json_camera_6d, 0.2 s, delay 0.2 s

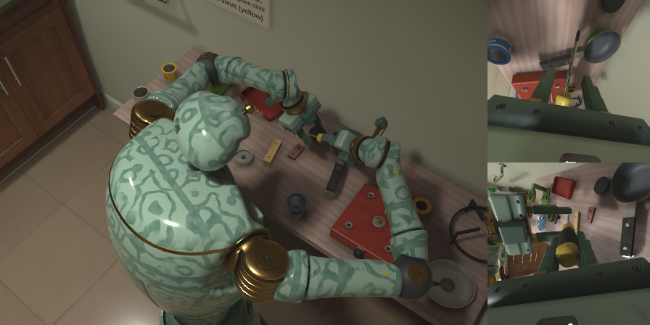R 237 -58 1371, -43 -19 88, 78 41 47, 28. L 197 -81 1440, 46 57 68, 66 -73 16, 44. Base. Camera 1308, -4 -59 -81
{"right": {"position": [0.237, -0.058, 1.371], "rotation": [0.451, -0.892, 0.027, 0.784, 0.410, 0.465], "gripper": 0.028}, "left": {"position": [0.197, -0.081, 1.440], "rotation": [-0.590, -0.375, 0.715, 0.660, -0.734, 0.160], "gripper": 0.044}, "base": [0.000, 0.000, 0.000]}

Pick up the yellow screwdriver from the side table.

{"right": {"position": [0.239, -0.060, 1.372], "rotation": [0.482, -0.875, 0.041, 0.779, 0.450, 0.436], "gripper": 0.000}, "left": {"position": [0.189, -0.089, 1.429], "rotation": [-0.591, -0.374, 0.715, 0.658, -0.736, 0.159], "gripper": 0.045}, "base": [0.000, 0.000, 0.000]}
